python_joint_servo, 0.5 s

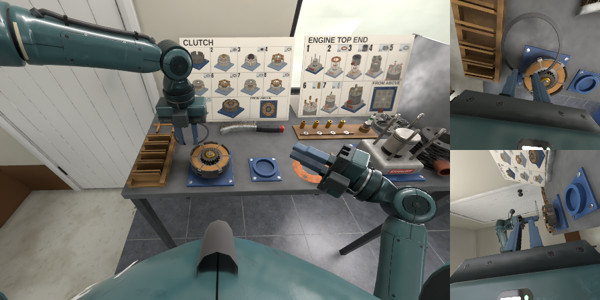R joints -10 5 24 134 87 -71 39, 390 -182 136, 65 76 1, 0 1 -100, 16. L joints 115 22 -119 93 114 -72 60, 476 88 103, 0 0 -100, -1 -100 0, 30. Torso joints 325. Base. Camera 110 -2 434, 70 -2 -72, -3 -100 0
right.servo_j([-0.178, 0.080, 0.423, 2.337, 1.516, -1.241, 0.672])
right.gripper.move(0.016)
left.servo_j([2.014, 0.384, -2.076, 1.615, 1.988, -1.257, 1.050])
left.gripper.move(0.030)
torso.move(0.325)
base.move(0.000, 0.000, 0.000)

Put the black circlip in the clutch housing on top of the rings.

right.servo_j([-0.175, 0.082, 0.423, 2.340, 1.514, -1.241, 0.679])
left.servo_j([2.066, 0.295, -2.042, 1.804, 1.996, -1.190, 1.301])
left.gripper.move(0.000)
torso.move(0.324)
